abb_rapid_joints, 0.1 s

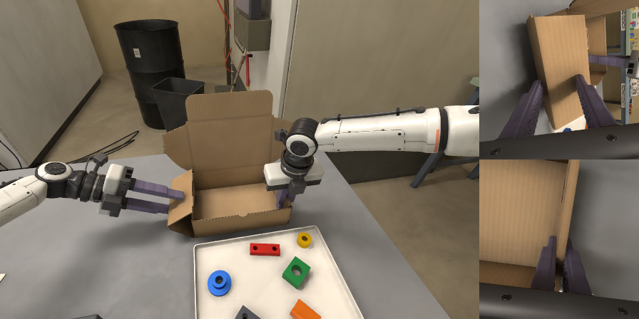R joints 94 37 -113 90 86 -64 56, 534 -205 25, 15 -1 -99, -1 -100 1, 9. L joints 64 37 -79 61 139 -62 -2, 558 84 69, 0 -88 -48, -1 -48 88, 49. Torso joints 355. Base. Head -10 40. Camera 152 -15 534, 76 -13 -64, -17 -98 0
T_ROB_R: MoveAbsJ [93.6,36.7,-113.4,90.0,85.6,-64.2,55.6], vmax, fine, tool0;
T_ROB_R: g_MoveTo 8.9;
T_ROB_L: MoveAbsJ [64.5,36.8,-79.3,61.1,139.1,-62.2,-1.7], vmax, fine, tool0;
T_ROB_L: g_MoveTo 49.0;
Set_torso [355.0];
Set_base [0.0,0.0,0.0];
Set_head [-10.0,39.9];

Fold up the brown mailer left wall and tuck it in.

T_ROB_R: MoveAbsJ [92.7,36.4,-113.5,89.4,85.8,-63.3,55.1], vmax, fine, tool0;
T_ROB_R: g_MoveTo 4.3;
T_ROB_L: MoveAbsJ [70.7,35.7,-84.2,67.1,132.2,-58.0,9.7], vmax, fine, tool0;
T_ROB_L: g_MoveTo 48.0;
Set_head [-9.9,39.8];
